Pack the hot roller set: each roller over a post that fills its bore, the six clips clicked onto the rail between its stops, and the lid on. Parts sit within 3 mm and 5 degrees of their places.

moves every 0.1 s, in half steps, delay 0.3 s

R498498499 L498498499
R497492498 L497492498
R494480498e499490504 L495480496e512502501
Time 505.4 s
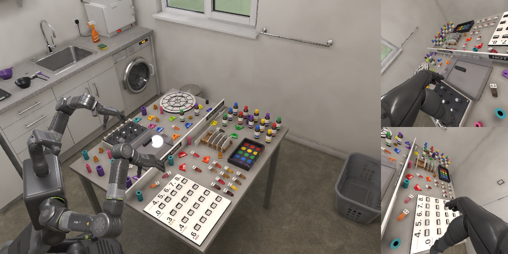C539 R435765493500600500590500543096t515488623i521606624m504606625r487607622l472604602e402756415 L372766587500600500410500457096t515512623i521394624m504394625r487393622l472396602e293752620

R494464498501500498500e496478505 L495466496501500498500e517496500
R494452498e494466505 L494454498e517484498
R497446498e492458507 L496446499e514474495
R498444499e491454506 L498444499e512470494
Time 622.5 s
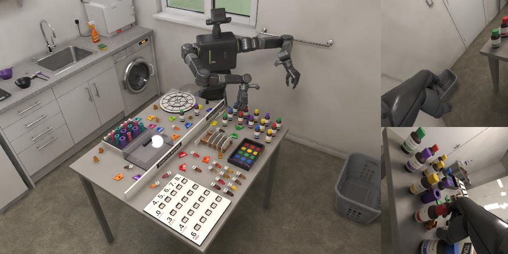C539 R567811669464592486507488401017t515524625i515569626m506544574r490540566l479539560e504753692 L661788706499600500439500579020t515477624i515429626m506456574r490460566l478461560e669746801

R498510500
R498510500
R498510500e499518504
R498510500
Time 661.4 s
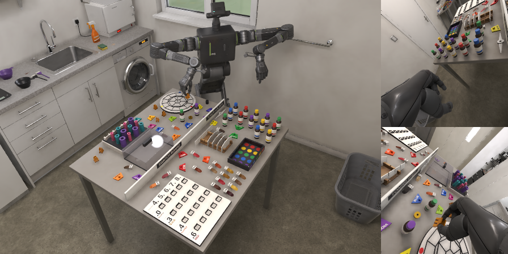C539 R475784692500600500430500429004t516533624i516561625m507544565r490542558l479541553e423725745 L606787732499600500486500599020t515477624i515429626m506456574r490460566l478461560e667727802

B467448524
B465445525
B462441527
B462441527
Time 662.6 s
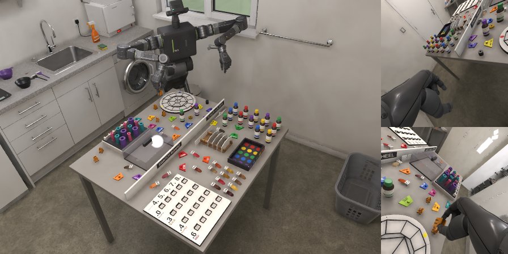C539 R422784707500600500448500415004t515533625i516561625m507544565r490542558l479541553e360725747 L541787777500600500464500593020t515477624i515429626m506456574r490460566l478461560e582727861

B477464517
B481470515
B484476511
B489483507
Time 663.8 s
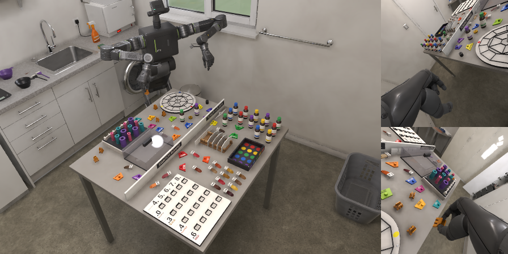C539 R401784708499600500455499411004t515533625i516561625m507544565r490542558l479541553e334725743 L514788787499600500457500590020t515477624i515429626m506456574r490460566l478461560e547727874

B512446481
B513443480
B514439478
R499498502 B514436477
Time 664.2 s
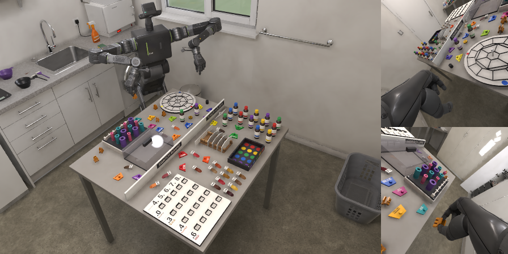C539 R378784696500600500451500413004t515533625i516561625m507544565r490542558l479541553e316725735 L495787769500600500461500592020t515477624i515429626m506456574r490460566l478461560e536726856

B514435477
B514436477
B514438478
B514441479
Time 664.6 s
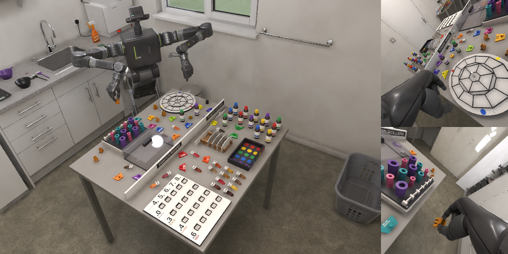C539 R343784679500600500444500417004t515533625i516561625m507544565r490542558l479541553e282725722 L465787743499600500468500595020t515477624i515429626m506456574r490460566l478461560e510727825

B513445480
B511451482
B510456484
B508464487
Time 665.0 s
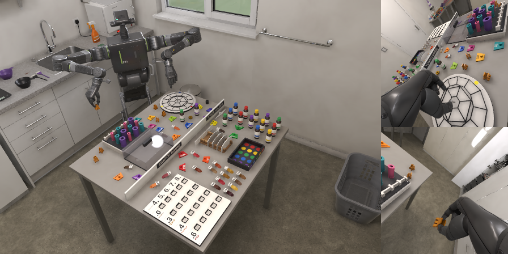C539 R312785666500600500439500421004t515533625i516561625m507544565r490542558l479541553e254725714 L438787722500600500474500597020t515477624i515429626m506456574r490460566l478461560e488727802

B507472490
B505481493
B503490496
L505500503
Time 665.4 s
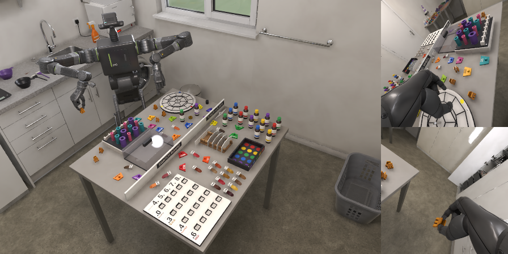C539 R292785660500600500436500423004t515533625i516561625m507544565r490542558l479541553e237725709 L420787711500600500478500598020t515477624i515429626m506456574r490460566l478461560e474727788

hold
hold
hold
hold
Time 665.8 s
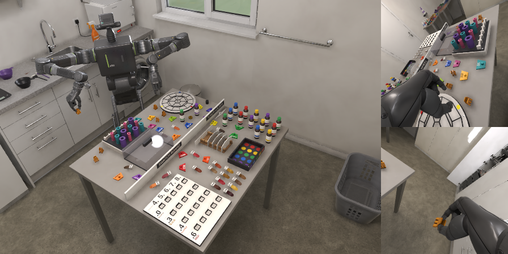C539 R290784659500600500435500424004t515533625i516561625m507544565r490542558l479541553e234725708 L418787709500600500479500598020t515477624i515429626m506456574r490460566l478461560e472727786

hold
hold
hold
hold
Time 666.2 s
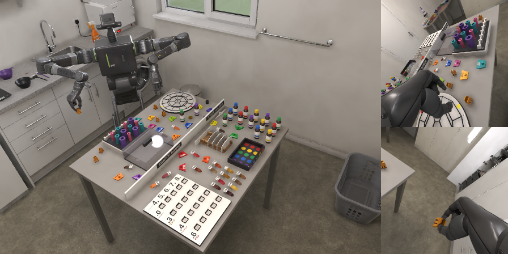C539 R290784659500600500435500424004t515533625i516561625m507544565r490542558l479541553e234725709 L418787709500600500479500598020t515477624i515429626m506456574r490460566l478461560e472727786

R511480497 L498512501500516500500
R528468489 L494526500500530500500
R556476476500498500500 L496532501500538500500
R583498468500496500500 L496532501500538500500
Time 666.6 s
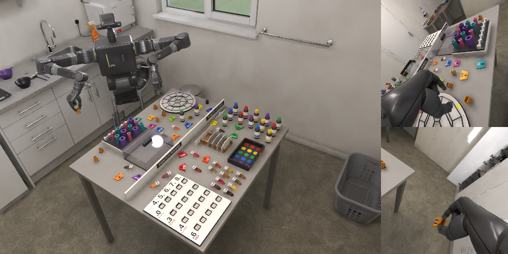C539 R290783659500600500435500424004t515533625i516561625m507544565r490542558l479541553e234725708 L418788709500600500483500598020t515477624i515429626m506456574r490460566l478461560e472727786

R597514462500496500500 L496532499500538500500
R600522460501496498500 L494534498499538502500
R596528459501496498500t500507498 L494532500498538501500
R593530461501496498500t501509497i501493498m500501499l500501499 L491532502498538499500
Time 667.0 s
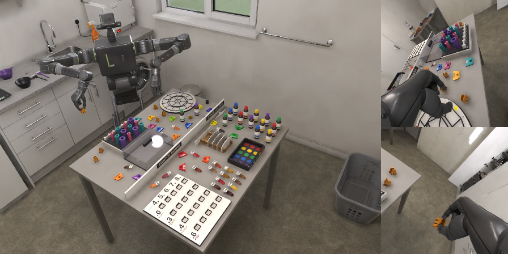C539 R303781654500600500437500423004t515533625i516561625m507544565r490542558l479541553e243723703 L416794709500600501506499600020t515477624i515429626m506456574r490460566l478461560e473731789

R593532462500496500500t501510497i501491498r500501499 L491530502500538500500
R593532462498496499500t501511496i501490497 L491532502500538500500
R593534461499496498500t501512496i502488496m500500499r500501499l500500499 L494530500500538500500
R591534462499496498500t501513495i502486495 L491530502500538500500
